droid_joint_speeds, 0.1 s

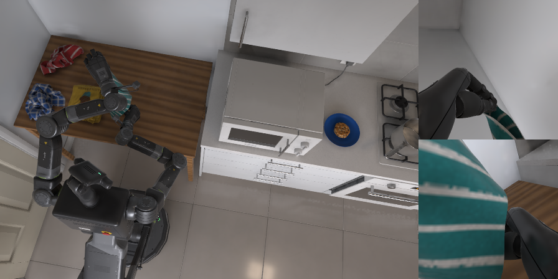R joints 66 15 -58 113 0 -89 129, 589 24 948, 62 64 -46, 72 -69 1, 0, tips 14 44 124, 22 50 126, 2 50 125, -13 47 122, -28 49 110. L joints 138 -1 -84 64 14 -104 65, 597 52 1385, 73 56 -39, -32 -23 -92, 0, tips 15 -43 126, 22 -49 125, 6 -54 127, -12 -47 122, -28 -48 109. Torso joints 180. Base. Camera -63 -460 2441, 34 1 -94, 16 -99 5

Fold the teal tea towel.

[0.15, 0.12, 0.10, -0.04, 0.36, -0.04, -0.30, 1.00, 0.000, 0.000, 0.000, 0.000, 0.000, 0.000, 0.000, 0.000, 0.000, 0.000, 0.000, 0.000, 0.000, 0.000, 0.000, -0.01, 0.40, 0.12, 0.55, 0.34, 0.17, 0.08, 1.00, 0.000, 0.000, 0.000, 0.000, 0.000, 0.000, 0.000, 0.000, 0.000, 0.000, 0.000, 0.000, 0.000, 0.000, 0.000, 0.005, 0.000, 0.000, 0.00]
